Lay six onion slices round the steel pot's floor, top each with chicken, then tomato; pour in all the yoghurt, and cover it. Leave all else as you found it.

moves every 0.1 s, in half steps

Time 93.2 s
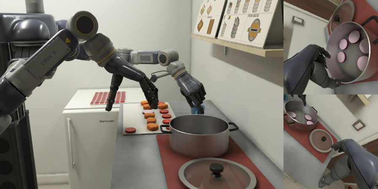C514 R494552432500600500597500522096t515488623i521606624m504606625r487607622l472604602e418545387 L555584525541590513470500596049t515497625i515409626m506457574r490460566l479461559e478542606

L435506584499478502500e440504573
L437506585500478500500e433508567
L439510585500478500500e429512560
L442512588499478502500
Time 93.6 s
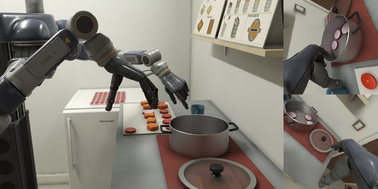C514 R494552432500600500597500522096t515488623i521606624m504606625r487607622l472604602e418545387 L539585546538590520453501588049t515497625i515409626m506457574r490460566l479461559e462544621

L445516591501480502500
L449520592502480501500
L454524591500478500500e412514537
L456524592500478500500
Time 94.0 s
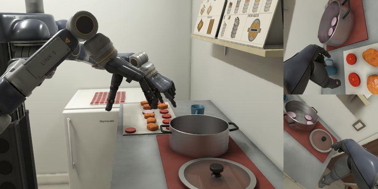C514 R494552432500600500597500522096t515488623i521606624m504606625r487607622l472604602e418545387 L528590566534590525439501580049t515497625i515409626m506457574r490460566l479461559e443548631

L456522592499480502500
L456522592501480502500
L455524594502480501500
L455524594500480500500e408504505
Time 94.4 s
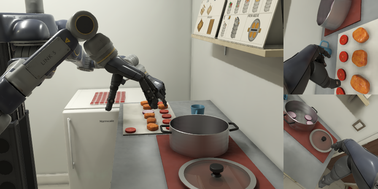C514 R494552432500600500597500522096t515488623i521606624m504606625r487607622l472604602e418545387 L518595587530590531428500569049t515497625i515409626m506457574r490460566l479461559e422551634

L456524592500480500500e413498500
L456524592500480500500e421498494
L458524588500480500500e428496492
L465518571502484501500e447498490
